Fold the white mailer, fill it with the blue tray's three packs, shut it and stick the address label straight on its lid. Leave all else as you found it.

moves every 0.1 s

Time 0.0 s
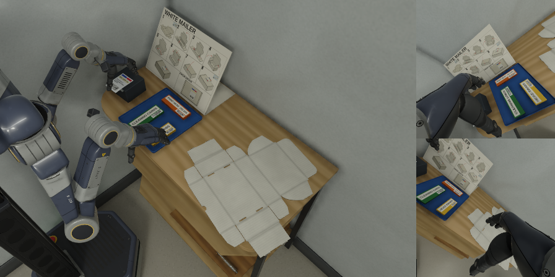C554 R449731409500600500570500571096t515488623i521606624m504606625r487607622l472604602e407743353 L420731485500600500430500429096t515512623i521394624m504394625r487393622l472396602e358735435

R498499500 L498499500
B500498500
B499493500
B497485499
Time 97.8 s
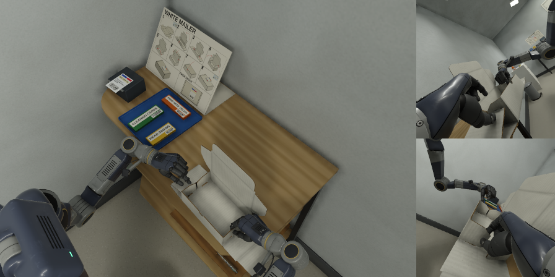C554 R521790365457587526446453570000t516544622i517556625m506545563r490543555l478542551e514784281 L477779406569562461446579530028t513486625i515429626m507456574r490460566l479461559e381801388

L509502490504504506500t501495500
L508501493506504508500t502495500
L506501495507504511500t502495499
L505501496508504513500
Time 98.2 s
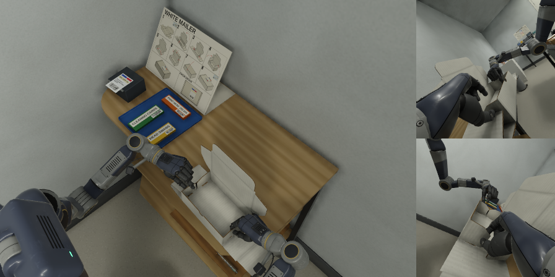C554 R521790365457587526446453570000t516544622i517556625m506545563r490543555l478542551e514784281 L480780403558572463439569540022t514480625i515429626m507456574r490460566l479461559e383797395

L504500497509504513500t501497499
L504501498509504513500
L503502498509503513500
L503502497509502513500e506479521
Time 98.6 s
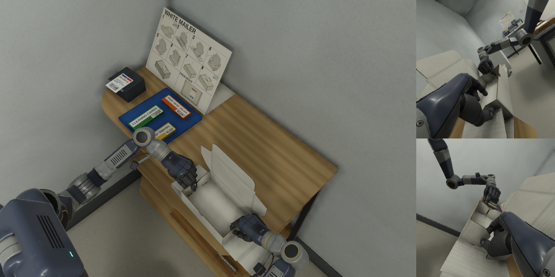C554 R521790365457587526446453570000t516544622i517556625m506545563r490543555l478542551e514784281 L481781402538588473429547553018t515476624i515429626m507456574r490460566l479461559e386789404

L503502497510503513500t500501501
L503503498510503513500
L503503498509502512500
L502503498509501511500t500502501
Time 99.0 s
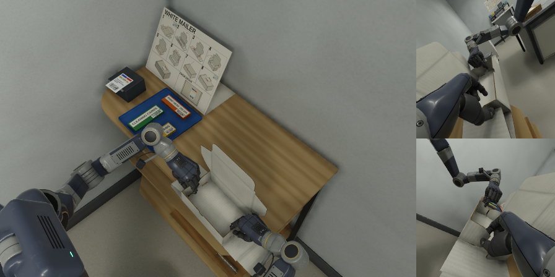C554 R521790365457587526446453570000t516544622i517556625m506545563r490543555l478542551e514784281 L481783402519597485424524560018t515476624i515429626m507456574r490460566l479461559e390779412

L502504498510501512500
L502505499510501511500t500502501
L501507499508501510500t500502500
L501509500506500508500
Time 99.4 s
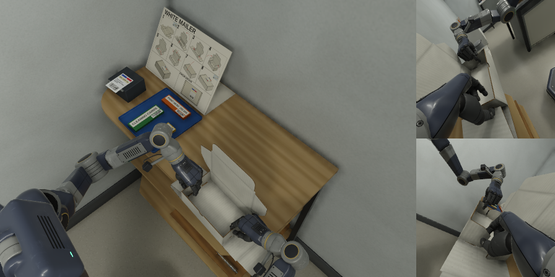C554 R521790365457587526446453570000t516544622i517556625m506545563r490543555l478542551e514784281 L481785402502600498423503563019t515477625i515429626m507456574r490460566l479461559e395772416

L501507500504500504500
L500502500501500501500
Lt499501500
hold
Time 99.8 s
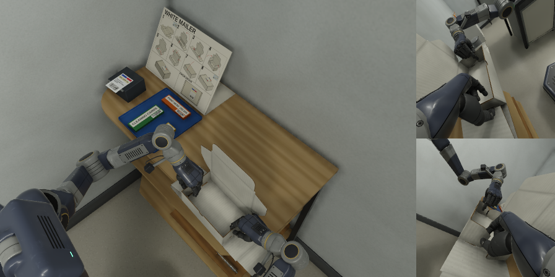C554 R521790365457587526446453570000t516544622i517556625m506545563r490543555l478542551e514784281 L481786402500600500423500563020t515478625i515429626m507456574r490460566l479461559e396771417

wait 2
L501501500t499500500
L501502500
hold
Lt499499500
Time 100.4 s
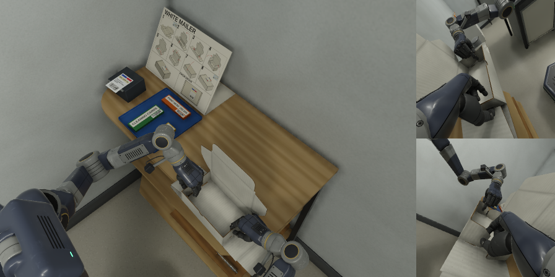C554 R521790365457587526446453570000t516544622i517556625m506545563r490543555l478542551e514784281 L481786402500600500423500563021t515478625i515429626m507456574r490460566l479461559e396771417

hold
hold
L501492500t500507499i500492500
L500483500t500518499i500484500e503488505
L500479500t500528498i500478500e502487506
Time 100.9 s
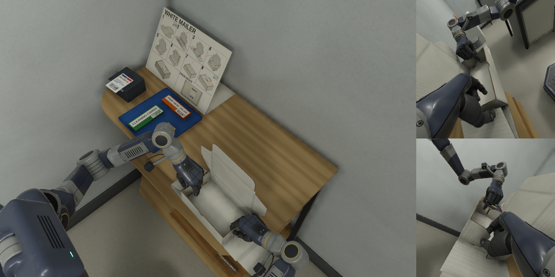C554 R521790365457587526446453570000t516544622i517556625m506545563r490543555l478542551e514784281 L482783402500600500422500563031t515485624i515422626m507456574r490460566l479461559e397769418

L498478501499500498500t500526498e502489505
L497474502497499496500t500519497
L495471504495497494500t501509498
L493474508493496492500t500495502
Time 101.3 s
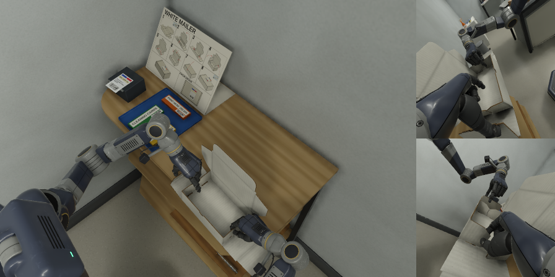C554 R521790365457587526446453570000t516544622i517556625m506545563r490543555l478542551e514784281 L480771403506600496421507561066t515512622i515406626m507456574r490460566l479461559e396765419

L491481511492496489500t500490503
L490488513491496487500t500490503
L489492514491495486500t500494501
L488494515491494486500
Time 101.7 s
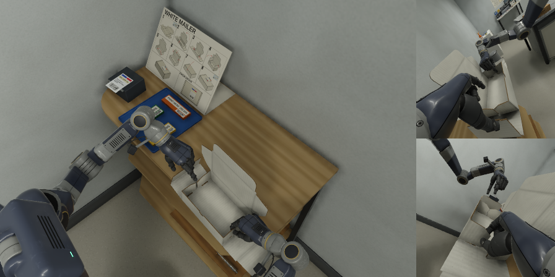C554 R521790365457587526446453570000t516544622i517556625m506545563r490543555l478542551e514784281 L477765407522596486421526555057t515503625i515406626m507456574r490460566l479461559e389772417

L488495515490494486500
L488499514490495486500e483524483
L488504512491495485500e484526480
L488509511492496485500
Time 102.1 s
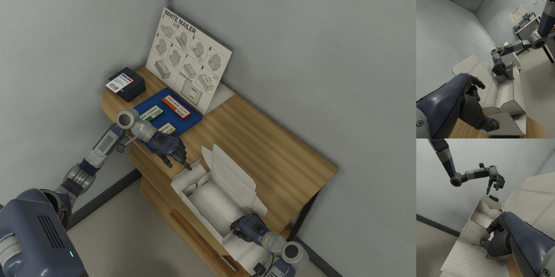C554 R521790365457587526446453570000t516544622i517556625m506545563r490543555l478542551e514784281 L472764414547584475426554541055t515501625i515406626m507456574r490460566l479461559e381784409

L488514509492496485500
L489518508492496485500
L490521506492497485500
L494527503493499486500
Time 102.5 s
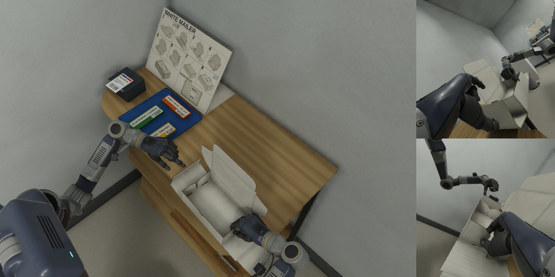C554 R521790365457587526446453570000t516544622i517556625m506545563r490543555l478542551e514784281 L468770417567567468440574529055t515501625i515406626m507456574r490460566l479461559e378797395

L498530499494500488500
L500520498496500494500
L500507499
hold
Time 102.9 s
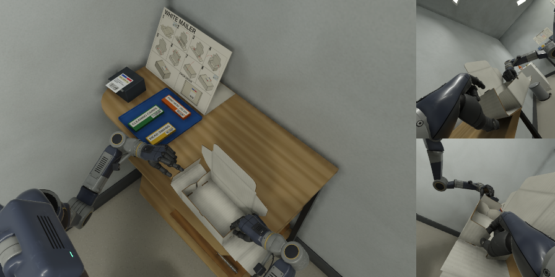C554 R521790365457587526446453570000t516544622i517556625m506545563r490543555l478542551e514784281 L467779417574557465448582524055t515501625i515406626m507456574r490460566l479461559e379802387

hold
hold
hold
hold
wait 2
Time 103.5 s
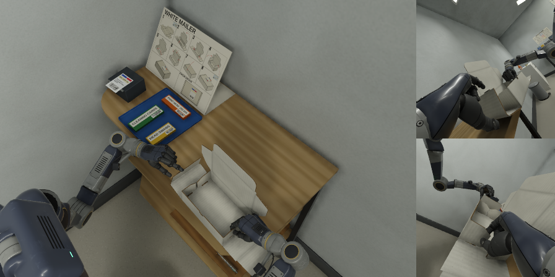C554 R521790365457587526446453570000t516544622i517556625m506545563r490543555l478542551e514784281 L467778417574558465448582525055t515501625i515406626m507456574r490460566l479461559e379802387

L505504495
L510509490
L511507489
L510501491
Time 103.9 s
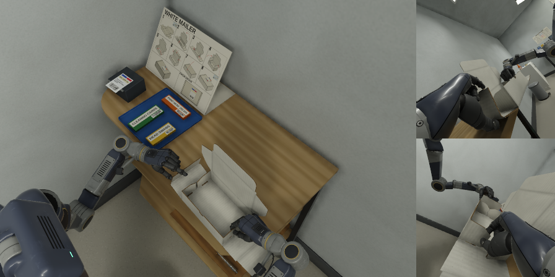C554 R521790365457587526446453570000t516544622i517556625m506545563r490543555l478542551e514784281 L471781413574558465448582525055t515501625i515406626m507456574r490460566l479461559e380803385

L508495493501501502500
L507490494502502504500
L507488494503502505500
L508489493503502505500e500491514
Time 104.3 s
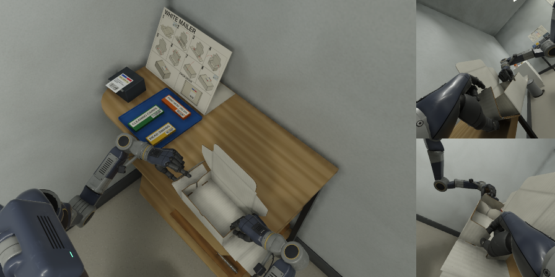C554 R521790365457587526447453570000t516544622i517556625m506545563r490543555l478542551e514784281 L474777410569563465444578529055t515501625i515406626m507456574r490460566l479461559e381802388

L509490493503502505500e500490515
L508491494503502505500t501499500
L505495496
L502498498500501501500
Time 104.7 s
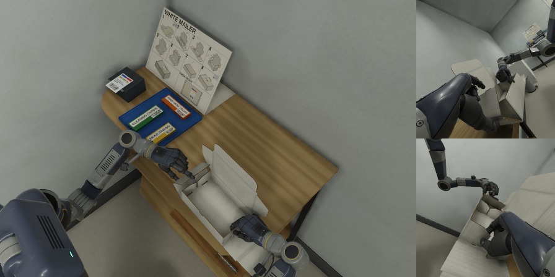C554 R521790365457586526447452570000t516544622i517556625m506545563r490543555l478542551e514784281 L477774408565568466440573533056t515502624i515406626m507456574r490460566l479461559e382798393

Lt500498500
hold
L501500499t500499500i500503500
L503499497501501501500i500511500
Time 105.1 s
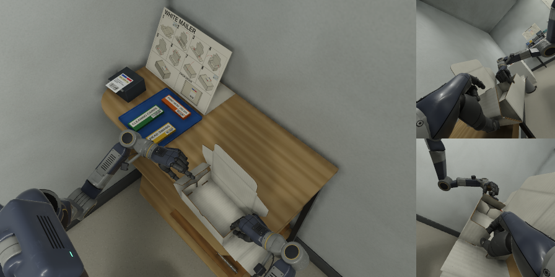C554 R521790365457586526447452570000t516544622i517556625m506545563r490543555l478542551e514784281 L477774408564568465440573533055t515502624i515406626m507456574r490460566l479461559e382798394

L506497495501502502500i500511500
L508497493502503503500i500510499
L508498492502503503500t500499500i500511499
L507499492501503503500i500512500
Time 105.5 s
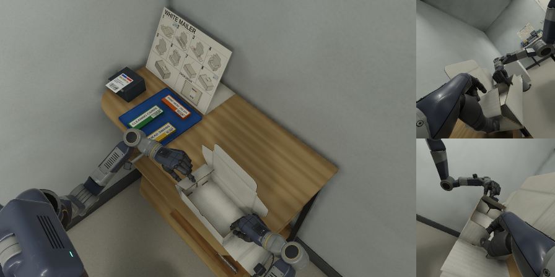C554 R521790365457586526447452570000t516544622i517556625m506545563r490543555l478542551e514784281 L480773405559572464438569537048t515503624i515423625m507456574r490460566l479461559e384795397

L507500492501503502500t500494501i500502500
L507503492502503503500t500482501i501508499m500500498r500500498l500500498
L507506493502504503500t501470499i502518495m500500497r500500497l501500497
L505509495502503503500t502465497i503527492m500500497r500500497
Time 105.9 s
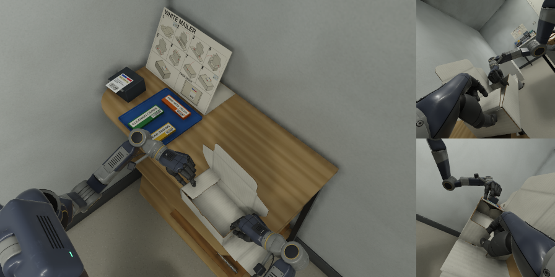C554 R521790365457587526446453570000t516544622i517555625m506545563r490543555l478542551e514784281 L482775402554576463437565543021t516484625i516438622m507456572r490460564l479461557e386794399

L503510498503502504500t501480498i502514496m500500497r500500497l501499497
L502510499505502506500t501482496i501510498m500500497r500500497
L503509497506502508500t501490498i500502502m500500497r500500497l500500498
L503507497506502509500t500497499i499497503m500500497r500499497l500499498
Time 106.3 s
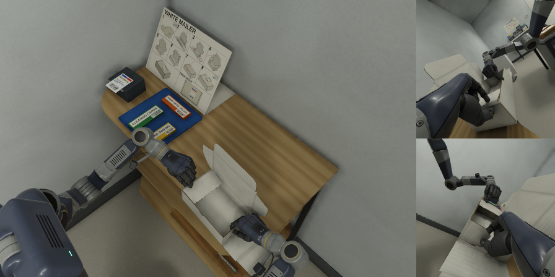C554 R520790366457587526446453570000t516544622i517556625m506545563r490543555l478542551e514784281 L482778402547582468433557548008t515476624i517449620m507456569r490460561l479460555e387791402

L503507497507503510500t500501500i499493503
L503507497508503511500
L503508498508502511500m500500499r499499499e505484515
L502508498508502511500t500501500i499497501
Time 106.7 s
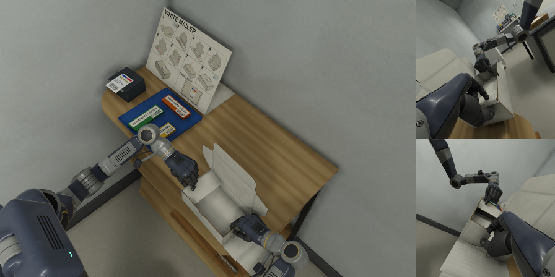C554 R520789365457587526446453570000t516544622i517556625m506545563r490543555l478542551e514784281 L482780402532591476428540556013t515477624i516442623m507456567r490459559l479459553e389785408

L502507499509502511500t500503500i499497501r500499500
L502506499509502511500t500504500i499497501m500500501r500500502l500500501
L502506499509501511500m500500503l500501502
L502506499509501512500t500497501i499490502m499500505r500501504l500501504
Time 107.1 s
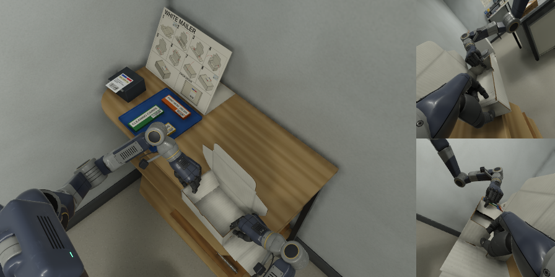C554 R521789365457587526446453570000t516544622i517556625m506545563r490543555l478542551e514784281 L482782402517598487425521562019t515481624i515438624m507456567r490459560l478460554e393778413

L501505499509501511500i499489502l500501503
L501504500i500490501
L500502500502500502500t500498500i500495500m500500502r500500502l500500502
Lm500500502r500500502
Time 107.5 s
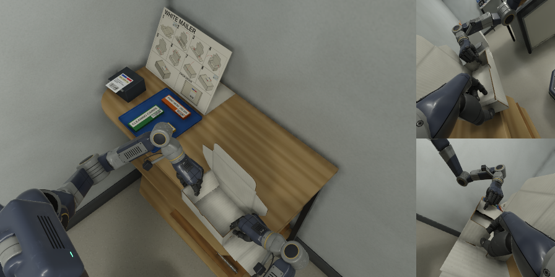C554 R520789365457587526446453570000t516544622i517556625m506545563r490543555l478542551e514784281 L482784402506600495424508564021t515477625i515426626m506456572r490459564l478461558e396773415

Li500500499m500500502r500500502
R500500500500500500500 Li500502500m500500502r500500502l501500501
Li500503500
Li500504500
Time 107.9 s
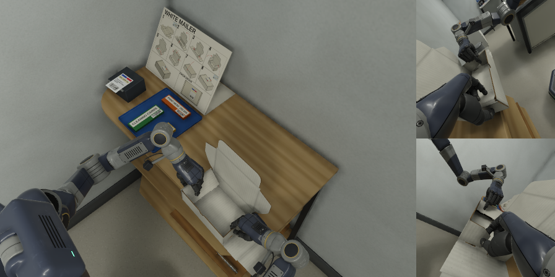C554 R521789366458587525445454570000t515544622i517556625m506545563r490543555l478542551e515784281 L483784402506600495424508564020t515477625i515427626m506456574r490459566l479461559e396773415

hold
Li500504500
hold
Li500504500
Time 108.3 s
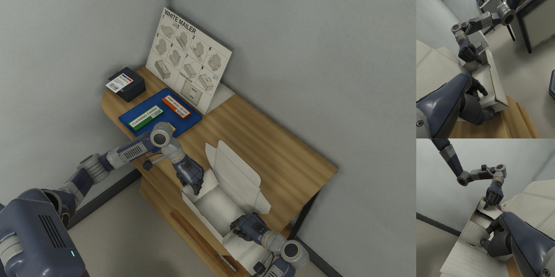C554 R521789366458587525446454570000t515544622i517556625m506545563r490543555l478542551e514784281 L482784402506600495424508564020t515478625i515429626m506456574r490459566l479460559e396773415

hold
Lt500498499i500503499
Lt500497499i500503499
R499504499500500502500 L500502499501500501500i500503499
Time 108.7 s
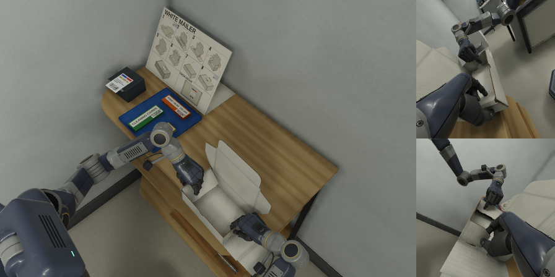C554 R521789366458587525446453570000t515544622i517556625m506545563r490543555l478542551e514784281 L482784402506600495424508564020t515478624i515430625m506456574r490459566l479460559e396773415

R498509498499500503500 L500507500503500504500
R498512498498500504500 L500509500504500506500t501496500
R498513498 L500507500503500504500
hold
